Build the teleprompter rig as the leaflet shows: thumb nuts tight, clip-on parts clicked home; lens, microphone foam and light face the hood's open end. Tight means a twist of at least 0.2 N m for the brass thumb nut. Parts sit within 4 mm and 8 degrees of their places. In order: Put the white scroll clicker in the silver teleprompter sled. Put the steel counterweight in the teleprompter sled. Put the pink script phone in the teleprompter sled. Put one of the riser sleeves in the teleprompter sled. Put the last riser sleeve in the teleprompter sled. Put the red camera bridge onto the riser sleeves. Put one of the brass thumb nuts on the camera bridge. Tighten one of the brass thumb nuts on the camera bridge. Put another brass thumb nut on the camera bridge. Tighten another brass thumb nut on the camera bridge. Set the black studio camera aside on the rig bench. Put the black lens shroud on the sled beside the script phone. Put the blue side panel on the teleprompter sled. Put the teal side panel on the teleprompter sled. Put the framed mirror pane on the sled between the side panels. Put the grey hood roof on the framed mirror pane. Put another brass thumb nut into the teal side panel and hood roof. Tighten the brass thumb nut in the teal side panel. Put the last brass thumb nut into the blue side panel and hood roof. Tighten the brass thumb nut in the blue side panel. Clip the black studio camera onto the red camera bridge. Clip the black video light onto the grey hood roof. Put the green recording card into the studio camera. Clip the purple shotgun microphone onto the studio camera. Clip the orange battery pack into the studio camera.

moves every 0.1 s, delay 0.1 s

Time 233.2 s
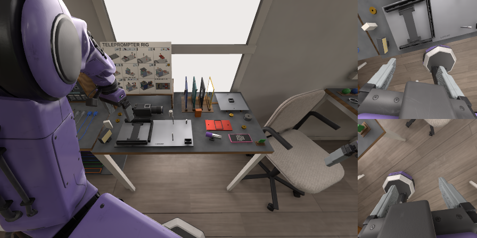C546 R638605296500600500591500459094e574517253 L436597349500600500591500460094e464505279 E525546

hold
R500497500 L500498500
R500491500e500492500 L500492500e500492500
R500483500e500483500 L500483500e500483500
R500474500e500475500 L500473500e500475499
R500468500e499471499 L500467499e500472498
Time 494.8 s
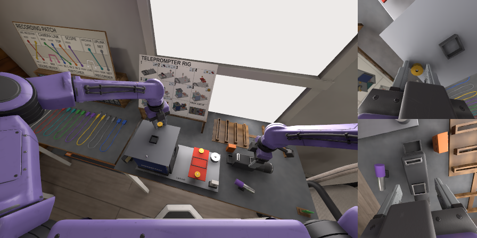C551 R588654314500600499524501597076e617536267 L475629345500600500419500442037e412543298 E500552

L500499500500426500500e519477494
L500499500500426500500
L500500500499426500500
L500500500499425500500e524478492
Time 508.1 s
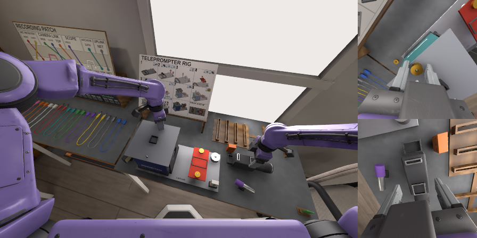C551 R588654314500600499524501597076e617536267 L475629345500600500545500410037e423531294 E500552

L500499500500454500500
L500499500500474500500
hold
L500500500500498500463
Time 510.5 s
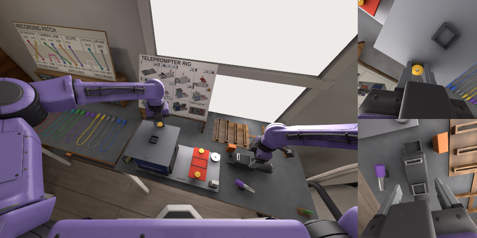C551 R588654314500600499524501597076e617536267 L475629345500600500401500483026e410548299 E500552

L500500499501511499500
hold
hold
hold
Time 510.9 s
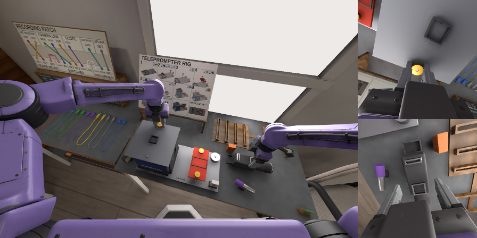C551 R588654314500600499524501597076e617536267 L475629345500600501400500500026e409549299 E500552

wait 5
L500501500500510500500
L500501500500519500500
L500501499500526500500e495511501
L500501499500526499500
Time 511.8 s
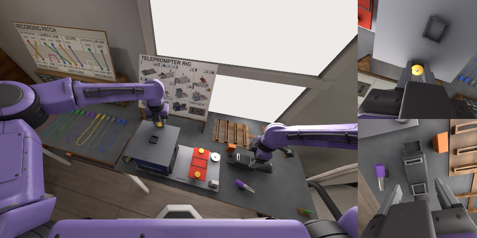C551 R588654314500600499524501597076e617536267 L475629345500600501400500508026e409550299 E500552

L500501499500522499500
L500501499500518500500
hold
L500501500500506500500
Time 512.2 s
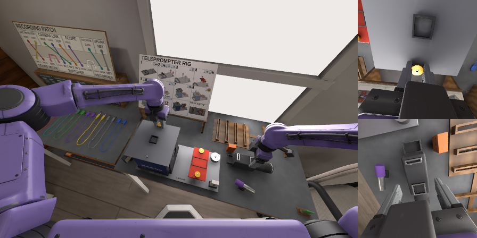C551 R588654314500600499524501597076e617536267 L475629345500600501406500533025e407553299 E500552

hold
hold
hold
L500501500500510500500
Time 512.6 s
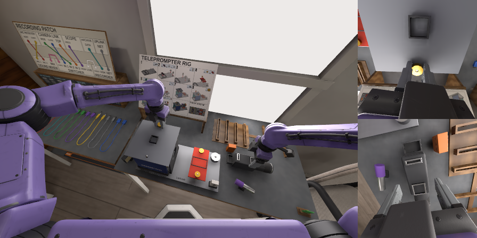C551 R588654314500600500524501597076e617536267 L475629345500600501407500538025e407553299 E500552

L500501500500519500500
L500501500500525500500
L501500500500525500500
L501500500500522500500
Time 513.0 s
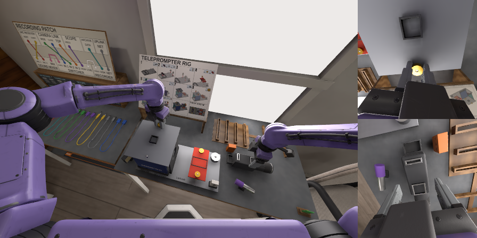C551 R588654314500600499524501597076e617536267 L475629345500600501416500554024e407554299 E500552

L501501500500518500500e499509502
L501501500500512500500
hold
hold
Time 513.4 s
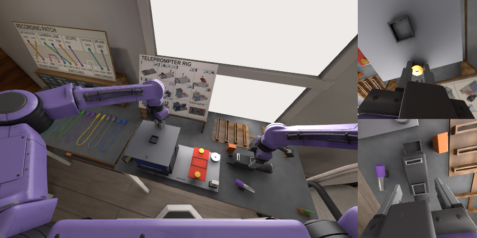C551 R588654314500600499524501597076e617536267 L475629345500600501427500568024e406556300 E500552

hold
hold
L501501500500502500515
hold
L500500500
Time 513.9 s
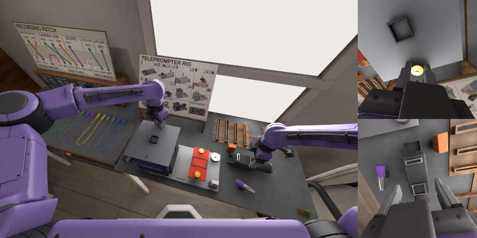C551 R588654314500600499524501597076e617536267 L475630345500600501428500569039e406557300 E500552

hold
L499493500
L500481500
L495470502499494500500
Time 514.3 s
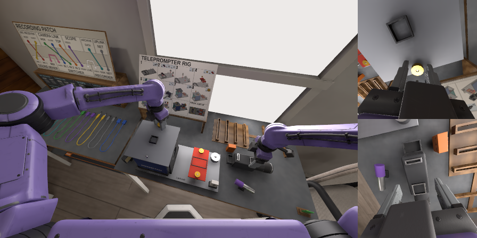C551 R588654314500600499524501597076e617536267 L475629344500600501429500570039e406557300 E500552

L486462505497484502500
L475466508495473503505
L467475511493465504500
L463488513492460504500e497488494
